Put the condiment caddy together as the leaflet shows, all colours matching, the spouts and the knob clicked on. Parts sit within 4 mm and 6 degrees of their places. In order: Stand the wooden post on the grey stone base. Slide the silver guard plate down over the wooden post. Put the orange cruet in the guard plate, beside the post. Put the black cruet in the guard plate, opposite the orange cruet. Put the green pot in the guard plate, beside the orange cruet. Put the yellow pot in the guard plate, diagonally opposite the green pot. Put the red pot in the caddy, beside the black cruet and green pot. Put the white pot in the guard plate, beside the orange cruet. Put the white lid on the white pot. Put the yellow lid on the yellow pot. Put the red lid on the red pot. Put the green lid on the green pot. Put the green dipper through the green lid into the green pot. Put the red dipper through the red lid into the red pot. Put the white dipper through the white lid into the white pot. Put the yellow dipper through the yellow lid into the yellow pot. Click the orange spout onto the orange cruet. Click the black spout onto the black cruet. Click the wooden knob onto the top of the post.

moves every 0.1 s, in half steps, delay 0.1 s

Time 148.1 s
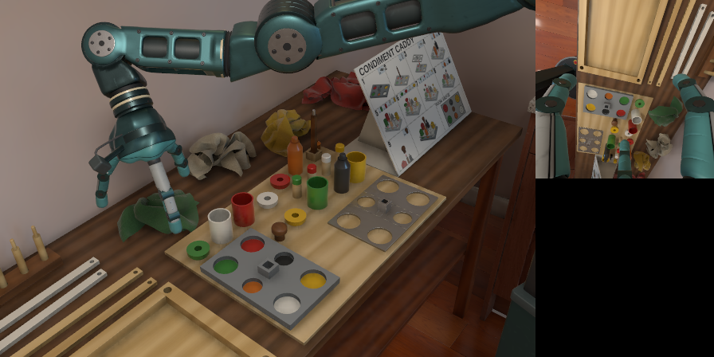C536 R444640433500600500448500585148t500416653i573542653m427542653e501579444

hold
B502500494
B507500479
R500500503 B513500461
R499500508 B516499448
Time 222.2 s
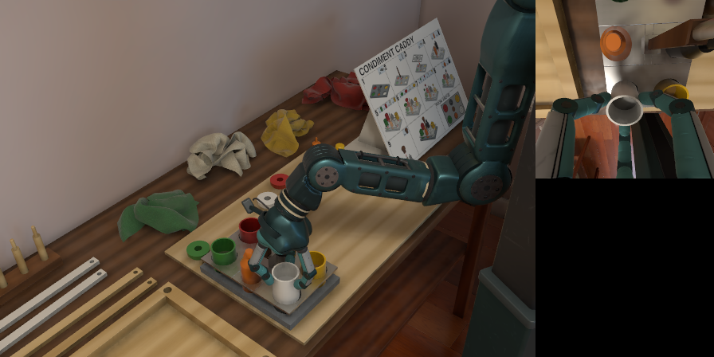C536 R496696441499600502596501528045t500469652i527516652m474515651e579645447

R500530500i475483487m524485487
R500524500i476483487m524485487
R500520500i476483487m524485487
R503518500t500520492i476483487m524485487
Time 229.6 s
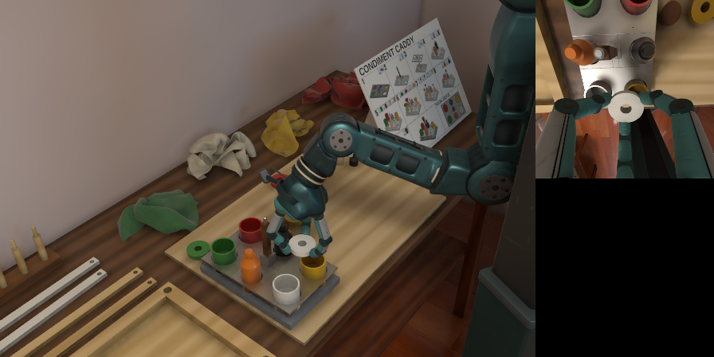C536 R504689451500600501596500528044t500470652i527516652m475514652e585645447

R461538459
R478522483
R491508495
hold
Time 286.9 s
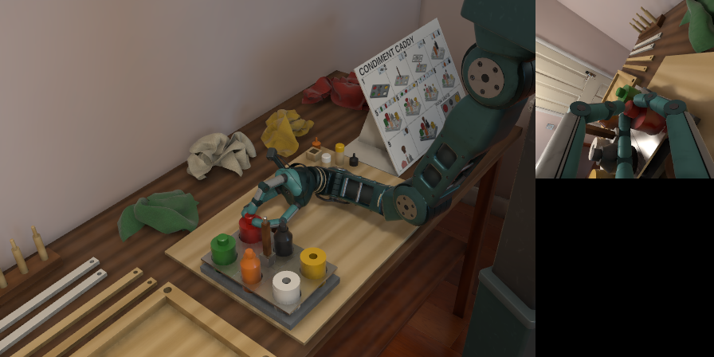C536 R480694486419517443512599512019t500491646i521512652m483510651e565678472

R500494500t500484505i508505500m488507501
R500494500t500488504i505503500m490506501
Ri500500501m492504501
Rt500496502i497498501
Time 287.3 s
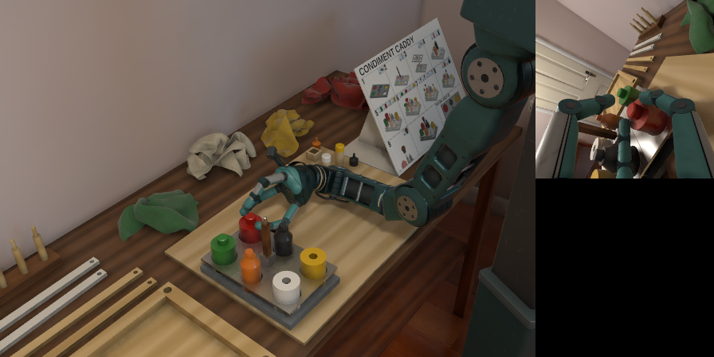C536 R480693486419517444512598512045t500474651i529517652m472516652e565678471

Rt500498501m500500501
Ri498499500m504498500
R500490500e499490501
R500474500m504498500e499472501
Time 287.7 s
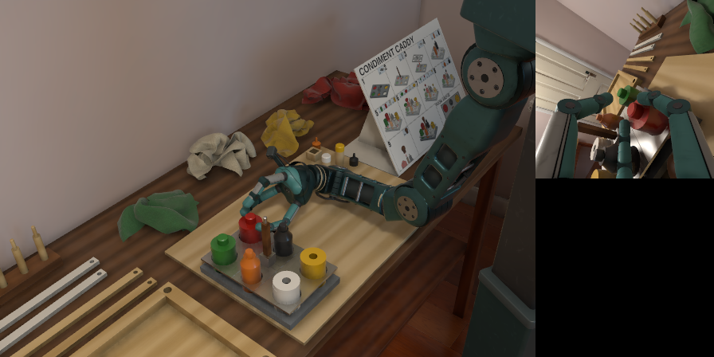C536 R480693486419517443512599512045t500471653i526515653m471517653e565678471

R500458500e499458501
R500452500e499454501
R500456500e499456501
R500470500e499466501
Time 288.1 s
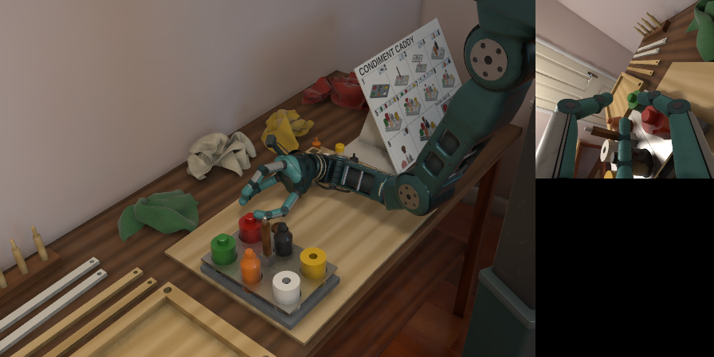C536 R480685486419517443512599512043t500471653i526515653m474515653e565671471

hold
hold
hold
hold
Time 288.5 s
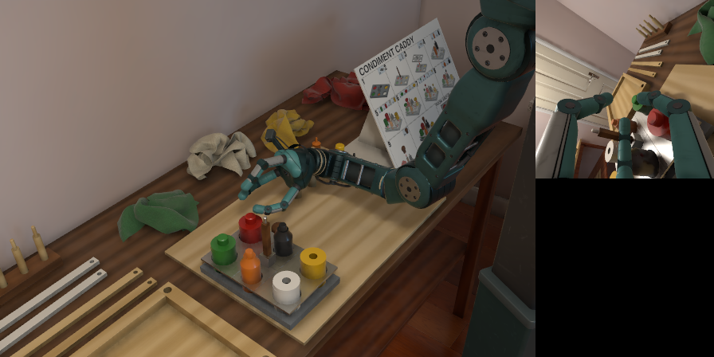C536 R480682486419517443512599512042t500471653i526515653m474515653e565666471

R508498510504500496500
R515496522507500490500
R526492540512500481500
R533490552516500474500
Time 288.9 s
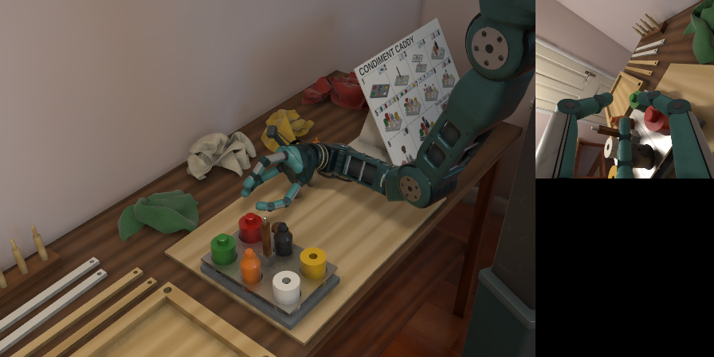C536 R481682488420521444515598515042t500471653i526515653m474515653e566667472

R540490561521502471500
R540492561521502471500
R540494561520500469500
R540498561520500469500
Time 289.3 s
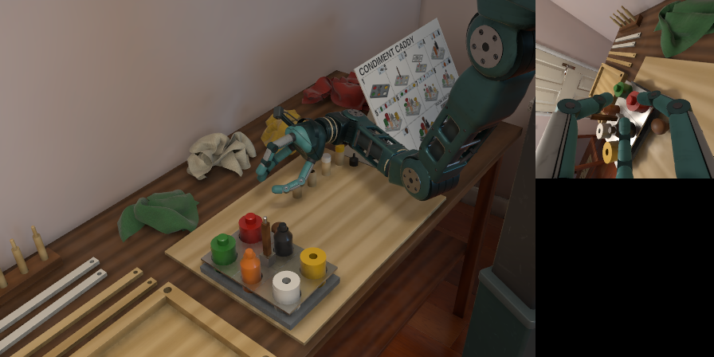C536 R490681501427546450536589528042t500471653i526515653m474515653e568666476

R540500561520500469500
R538502559520500469500
R538502559520502469500
R538506559520502469500
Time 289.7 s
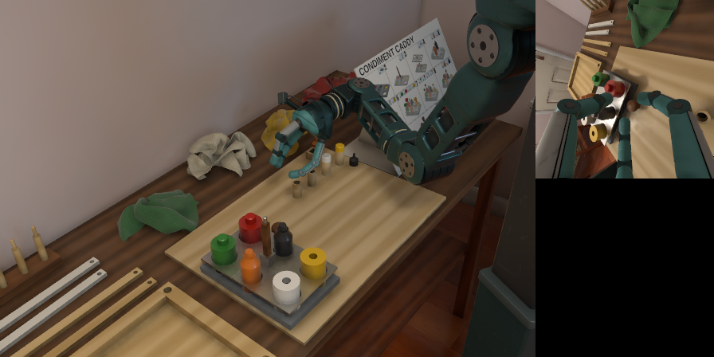C536 R498682514439567458554574540042t500471653i526515653m474515653e568662484

R538510559520500469500
R538512559521500471500
R538516559521500471500
R538520559521500468500
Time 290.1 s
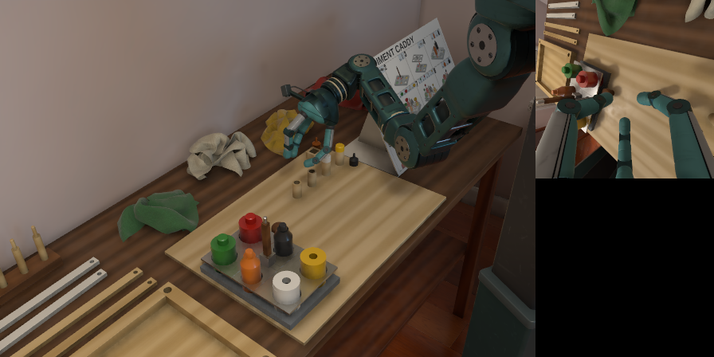C536 R507684527455584469568555549042t500471653i526515653m474515653e567658491

R538522559521500468500
R538526559520502469500
R538530559521502471500
R538532559521500471500
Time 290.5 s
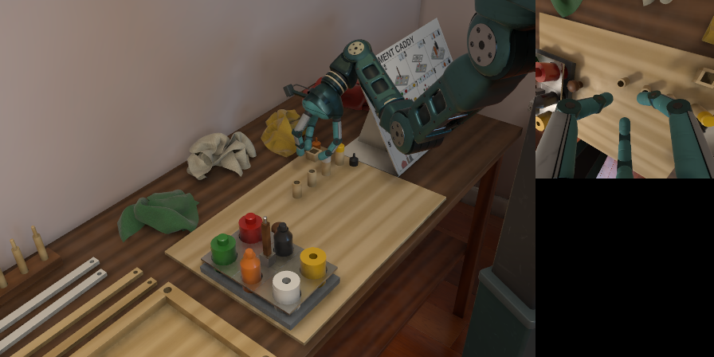C536 R515690539474595482578532554042t500471653i526515653m474515653e565654497

R538534559521500468500
R535536556520500469500
R527530544516500477500
R520522529512500484500
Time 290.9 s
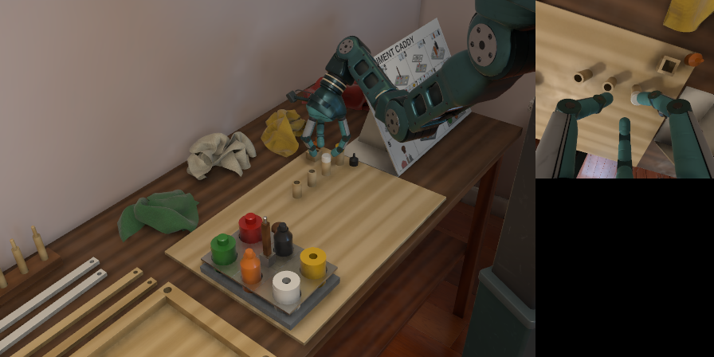C536 R523697552495600495582507557042t500471653i526515653m474515653e563649502

R509510514
hold
hold
R500500500
hold
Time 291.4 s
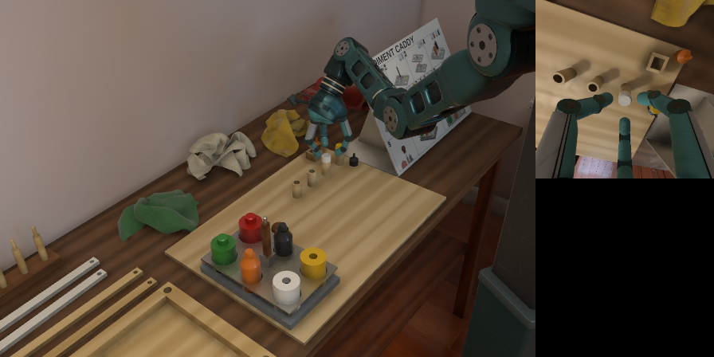C536 R525699554500600499582501557042t500471653i526515653m474515653e562648503

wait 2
R500516500t500506500i495497500m506497500
R500530500t500512500i490494500m510494500
R500530500t500512500i489494500m511493500
R500520500t500504499i494497498m506497498
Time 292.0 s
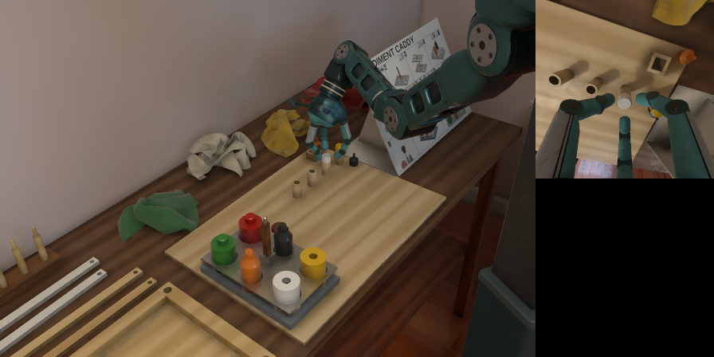C536 R525703554500600499582501557033t500477653i522513653m478513653e562648503

Rt500514493i482490490m518490490
Rt500519490i477487485m523487485
Rt500521489i475486484m525486484
Rt500524486i471483479m530483479
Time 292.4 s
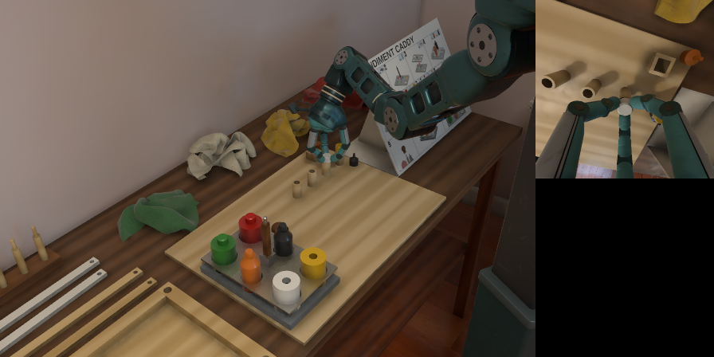C536 R525705554500600499582501557018t500484651i515509651m485509651e563648503

hold
R500496500t500523487i471483480m529483480
R500476500t500522487i472483480m528484480
R500450500500502500500
R498428496501504499500t500522488i473484481m528484481
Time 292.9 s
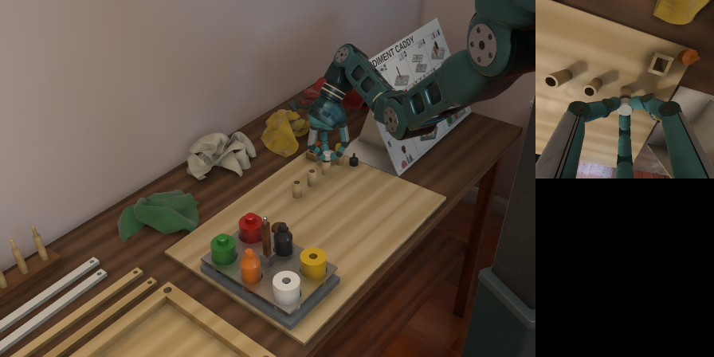C536 R525702555500600499582501557017t500485651i515509651m485509651e563648503

R498422487500510500500
R493442469500522500500
R488470451500532500500
R480486424499532499500t500521488i474485482m527485481
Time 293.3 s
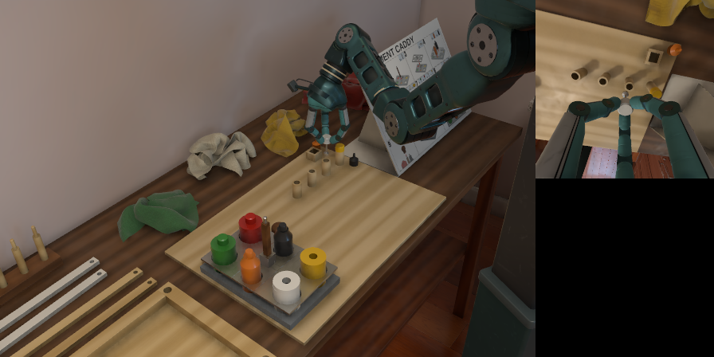C536 R524689550500600500588500547017t500485651i515509651m485509652e563650501

R474486403499528499500t500520489i474485483m526485482
R473486394500520500500
R472484391500516500500
R472484391499512501500i475485483m526485483
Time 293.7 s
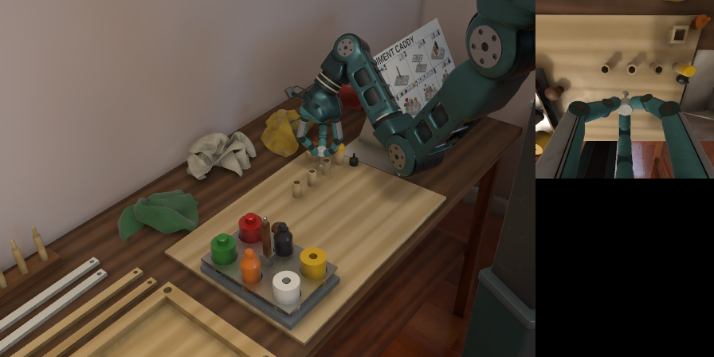C536 R519686531500600501595500531017t500485651i515509651m485509652e563659487

R473486391497508500500
R471486392m525485483
R471486392
R471488389500494500500
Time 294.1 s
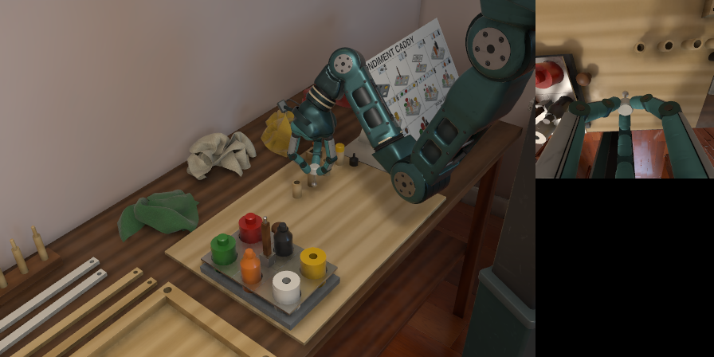C536 R513682508500600500597500526017t500485651i515509651m485509652e563665474

R472488391500488500500
R472488391500486500500
R472490391497484500500
R471492392497480500500
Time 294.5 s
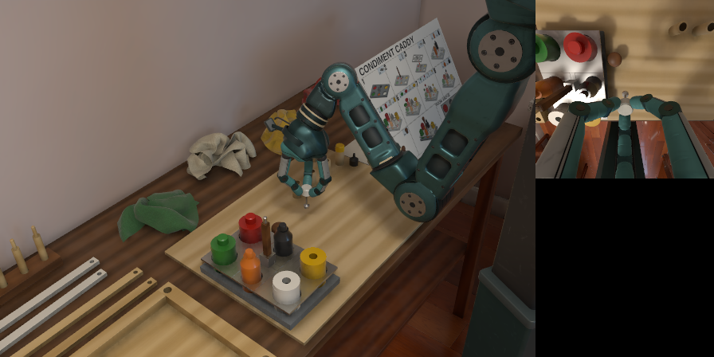C536 R508680486500600501594500534017t500485651i515509651m485509652e563668464

R473494394497474500500
R473502394499470501500
R473508394499470501500
R471510392500478500500
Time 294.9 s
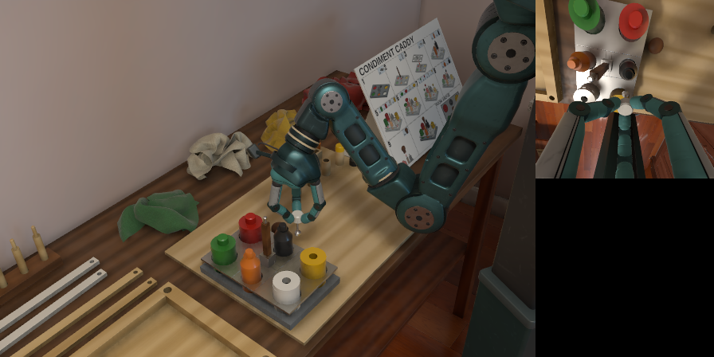C536 R502680463500600500586500550017t500485651i515509651m485509652e561669457

R473512396
R478516415
R485518440
R493514469
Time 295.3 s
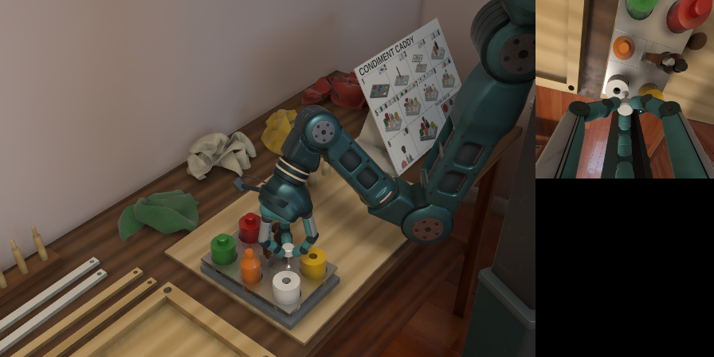C536 R497682444500600501583499556017t500485651i515509651m485509652e560669450

hold
hold
R499498501499498501500
hold
